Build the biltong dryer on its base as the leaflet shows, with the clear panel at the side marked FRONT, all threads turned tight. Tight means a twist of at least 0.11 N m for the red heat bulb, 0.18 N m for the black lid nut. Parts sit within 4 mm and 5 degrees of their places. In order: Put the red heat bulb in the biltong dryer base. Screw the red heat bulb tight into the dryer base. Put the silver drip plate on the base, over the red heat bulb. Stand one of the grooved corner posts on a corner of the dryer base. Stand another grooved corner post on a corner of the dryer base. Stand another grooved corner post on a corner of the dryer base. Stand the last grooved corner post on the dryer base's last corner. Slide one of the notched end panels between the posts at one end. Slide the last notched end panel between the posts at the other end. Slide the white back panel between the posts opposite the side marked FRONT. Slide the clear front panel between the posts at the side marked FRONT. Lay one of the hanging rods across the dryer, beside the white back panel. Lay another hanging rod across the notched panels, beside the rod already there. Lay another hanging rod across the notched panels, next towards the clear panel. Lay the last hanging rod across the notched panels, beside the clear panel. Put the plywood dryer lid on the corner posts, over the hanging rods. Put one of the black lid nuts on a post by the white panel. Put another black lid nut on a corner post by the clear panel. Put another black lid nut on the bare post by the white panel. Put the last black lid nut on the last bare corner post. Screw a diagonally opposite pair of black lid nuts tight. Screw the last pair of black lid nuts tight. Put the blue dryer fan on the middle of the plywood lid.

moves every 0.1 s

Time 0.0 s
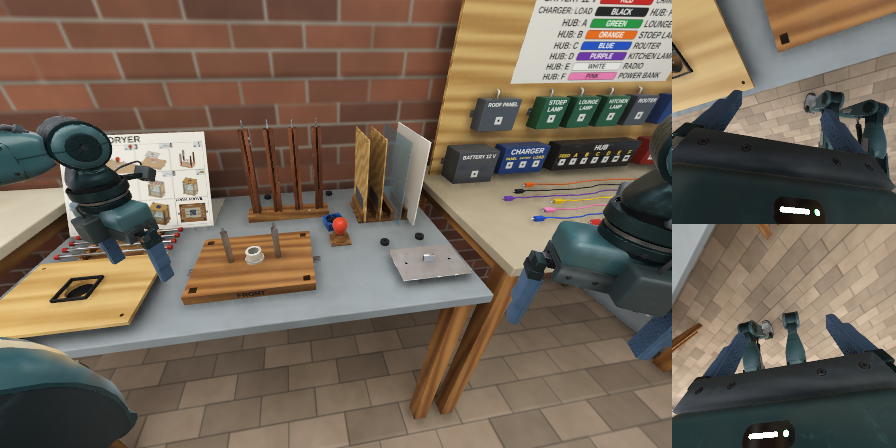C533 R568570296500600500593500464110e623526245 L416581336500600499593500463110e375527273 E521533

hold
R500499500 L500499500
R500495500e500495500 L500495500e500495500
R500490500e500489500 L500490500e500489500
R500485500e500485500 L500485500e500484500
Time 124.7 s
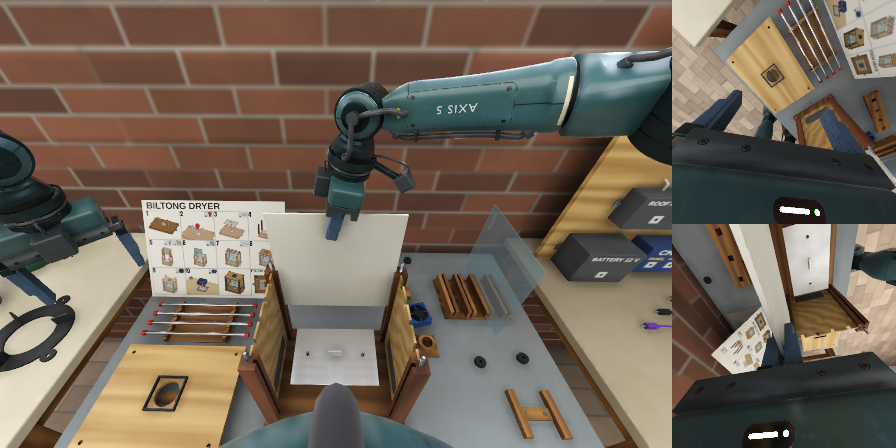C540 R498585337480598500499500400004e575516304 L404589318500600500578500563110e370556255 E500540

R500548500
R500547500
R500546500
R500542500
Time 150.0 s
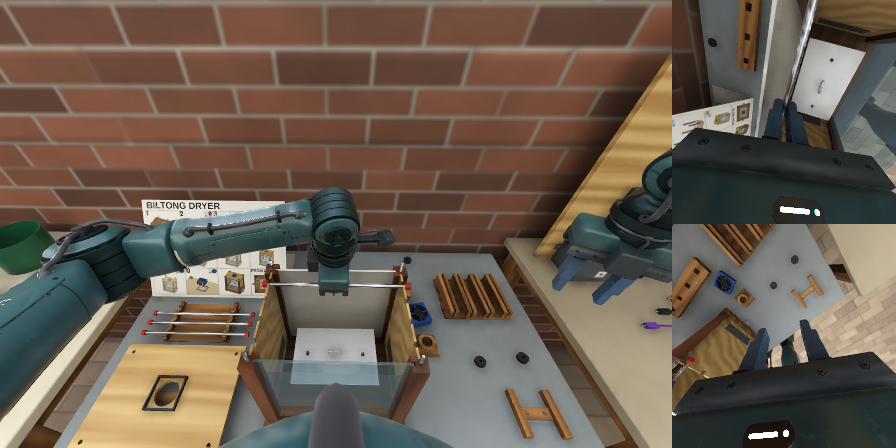C540 R597592313500600499588499452044e633534248 L500610330500598520497520402007e426564306 E500540

hold
hold
hold
hold
L500500500500500500511
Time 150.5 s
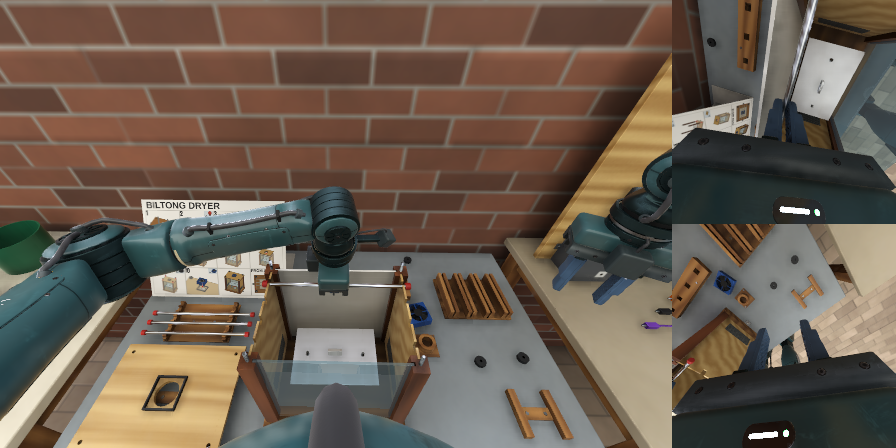C540 R597592313500600499588499452044e633534248 L500610330500598520498520402008e426564306 E500540

hold
hold
hold
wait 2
L500486500
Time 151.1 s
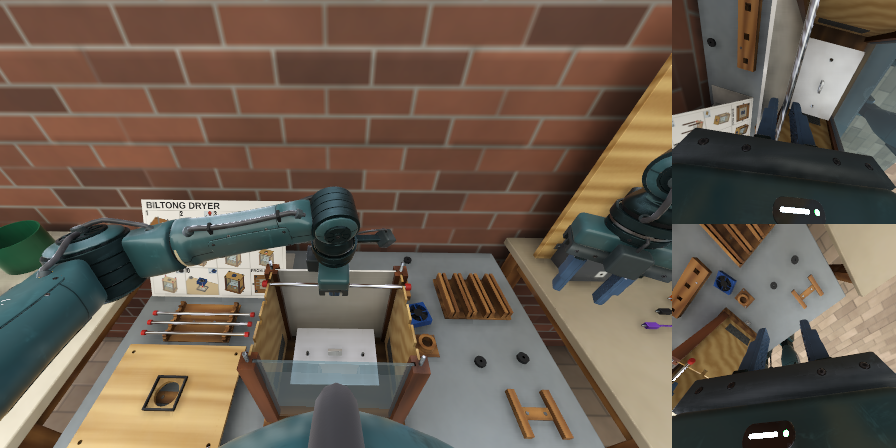C540 R597592313500600499588499452044e633534247 L500609330500598520498520402018e426564305 E500540

L499471500
L496461501
L490460502e494472505
L476470505499500500500e479472500
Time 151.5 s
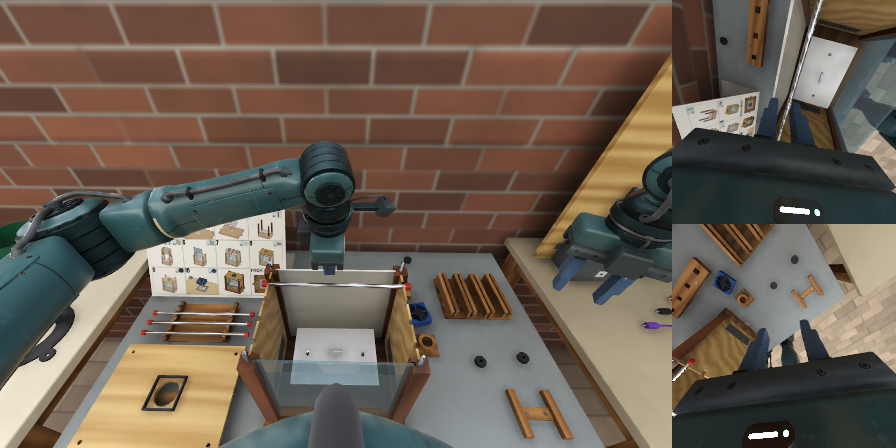C540 R597592313500600499588499452044e633534247 L497593331500598520497520402018e425555307 E500540

L462485508498500500500e465484492
L449495511498500500500
L442500512498500500500
L439503512497500500500
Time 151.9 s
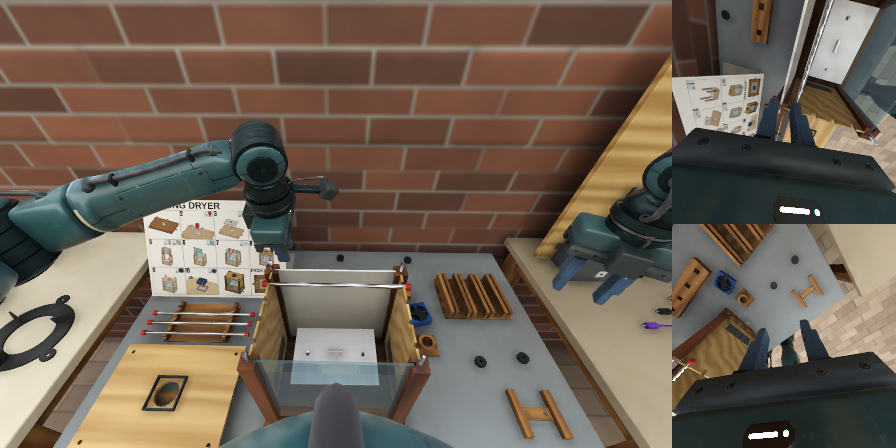C540 R597592313500600499588499452044e633534247 L474591336501599517498517401018e407551301 E500540

L439503513
L440503513498500501500
L440504513497500501500
L444511513497500500500
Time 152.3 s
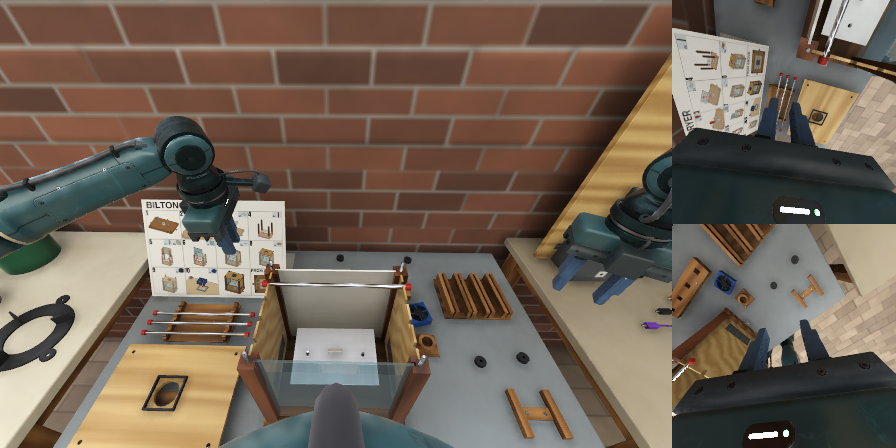C540 R597592313500600499588499452044e633534247 L448593342500599513497513401018e391551290 E500540

L449522513498500500500
L462537513498500500500
L475549512497500501500
L487557511
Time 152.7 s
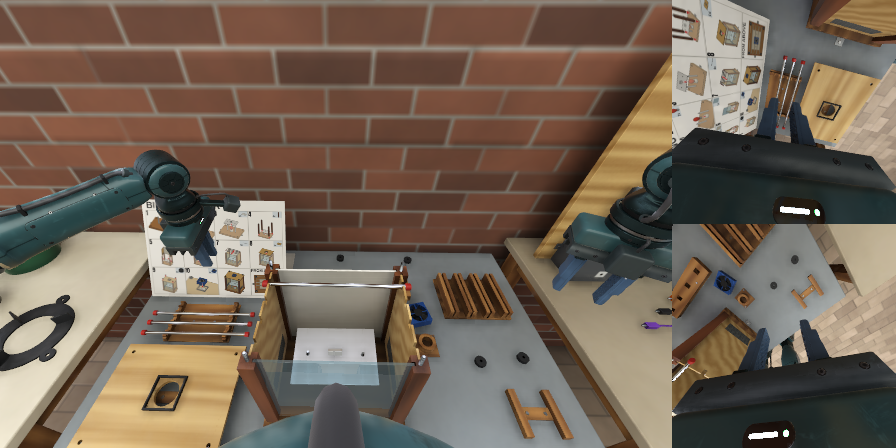C540 R597592313500600499588499452044e633534247 L433610347500600509497509400018e385556283 E500540

L495559510498500500500
L497558508
L498550507499500500500
L500538505
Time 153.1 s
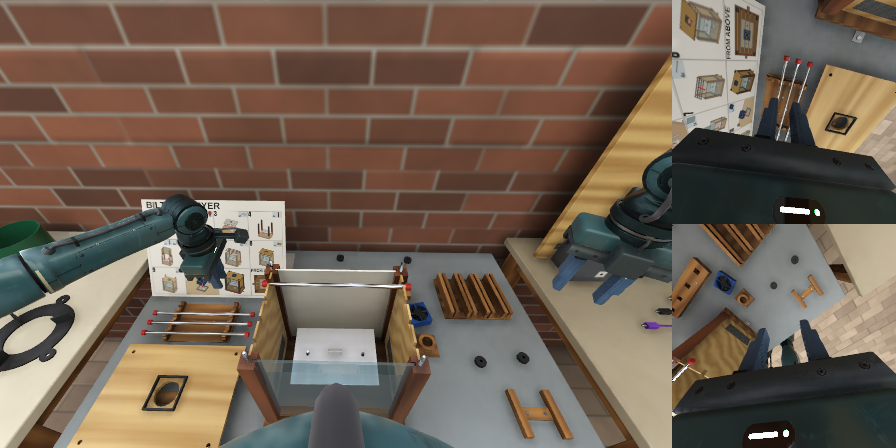C540 R597592313500600499588499452044e633534247 L431634350500600506497506400018e390565284 E500540

L501525504
L500512502500499500500
hold
L500500500500500500500
hold
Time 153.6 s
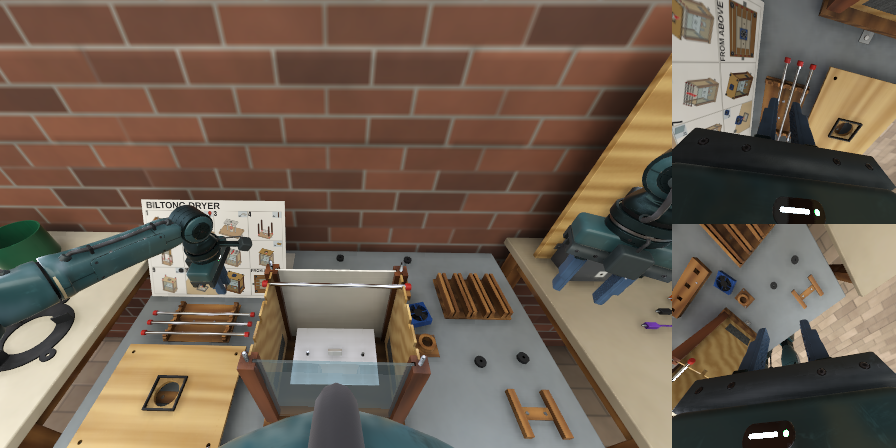C540 R597592313500600499588499452044e633534248 L431639351500600506497506400018e392568285 E500540

hold
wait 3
L492508501
L483518502
L473528502
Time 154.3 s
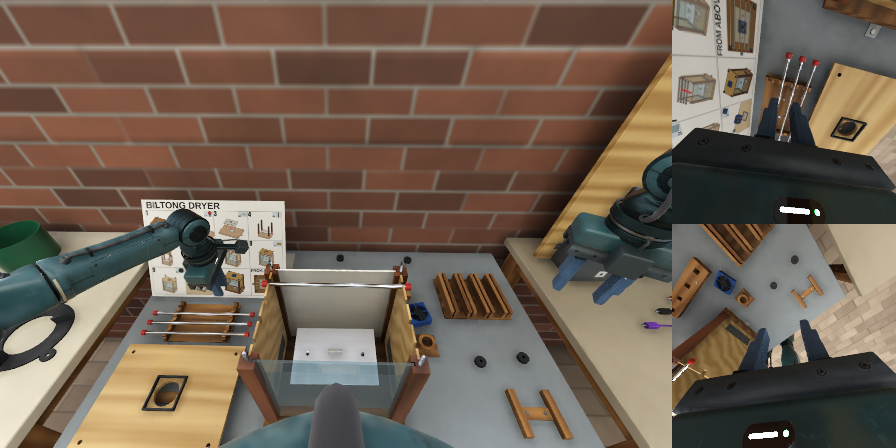C540 R597592313500600499588499452044e633534248 L427642351500600506498506400018e392569284 E500540

L466534503
L463537503
L464538503
L470535503e509510503
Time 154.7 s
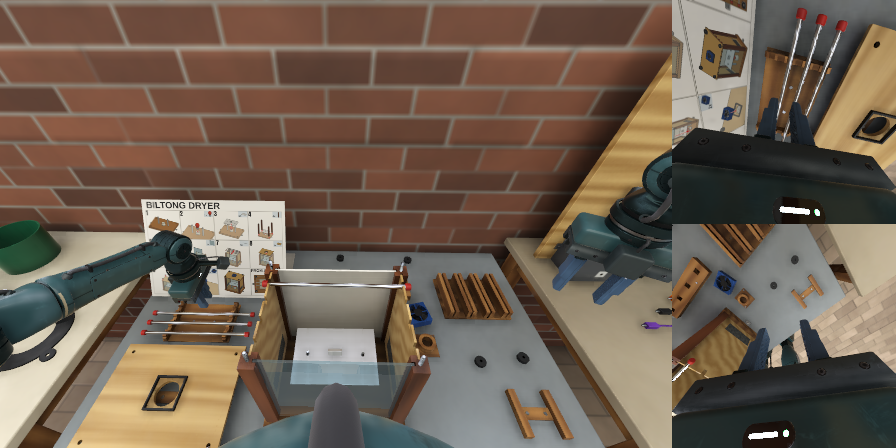C540 R597592313500600499588499452044e633534248 L412658353501600505498505400018e393574283 E500540

L479531503
L488528503
L495528501
L499523502
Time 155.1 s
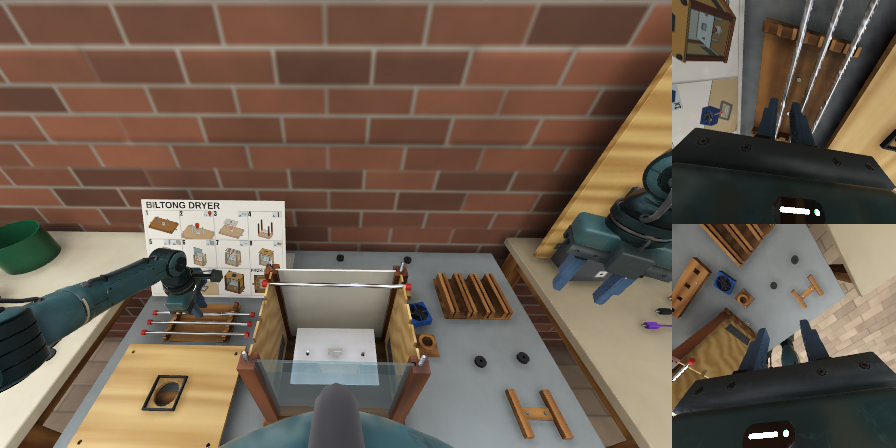C540 R597592313500600499588499452044e633534247 L406671354501600506498506400018e400579285 E500540

L500518501
L500509501
hold
L500500500
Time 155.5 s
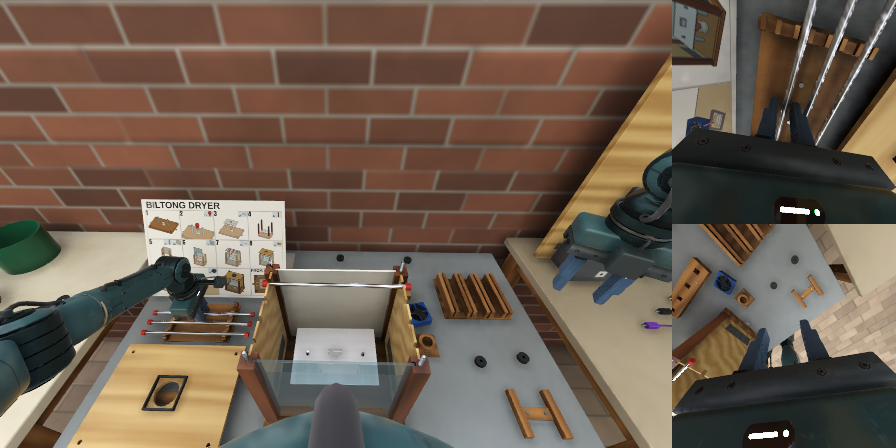C540 R597592313500600499588499452044e633534248 L406676354500600506497506400018e404582287 E500540

L500500500500500501482
hold
hold
hold
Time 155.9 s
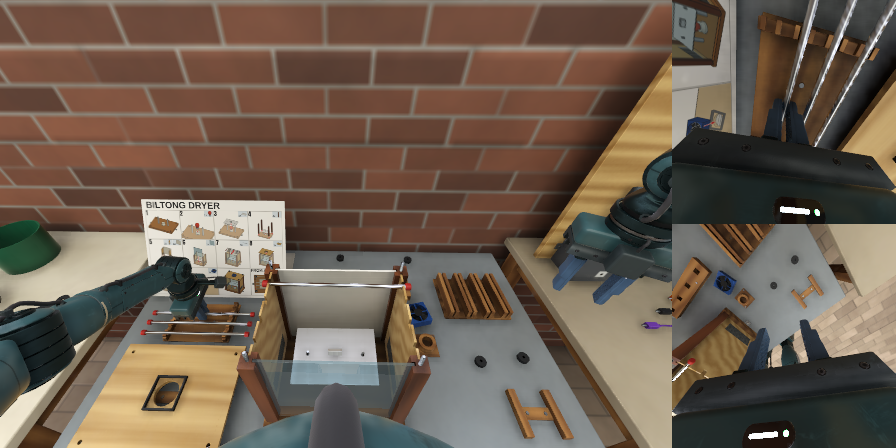C540 R597592313500600499588499452044e633534247 L406676354500600506497506400007e404582286 E500540

hold
hold
L500486500
L500470500
L501455500
